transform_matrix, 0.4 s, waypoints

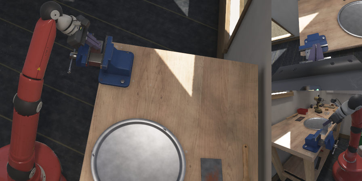R 512 87 1072, 50 -51 -70, -71 -71 0, 2. Camera -5 -658 2435, 34 33 -88, 79 -60 8
matrix: 0.498 -0.708 0.501 0.512 -0.495 -0.706 -0.506 0.087 0.712 0.004 -0.702 1.072; gripper: 0.002

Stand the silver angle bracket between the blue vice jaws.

matrix: 0.495 -0.707 0.505 0.516 -0.499 -0.707 -0.502 0.090 0.712 -0.003 -0.703 1.048; gripper: 0.000
